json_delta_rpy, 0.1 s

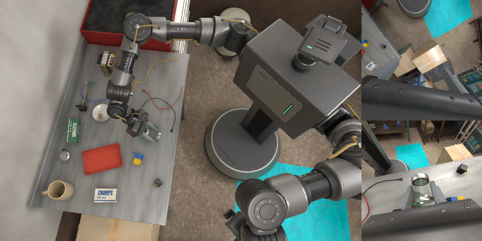R 544 -224 71, -24 67 -70, 79 56 25, 43. L 562 243 390, 0 0 -100, 0 100 0, 110. Base. Camera 641 106 1135, -20 -27 -94, -77 64 -2

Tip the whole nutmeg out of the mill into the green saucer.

{"right": {"position": {"x": 1.9, "y": 6.5, "z": 2.1}, "rotation": {"roll": -2.8, "pitch": -2.6, "yaw": 0.8}, "grip": 0.30}}
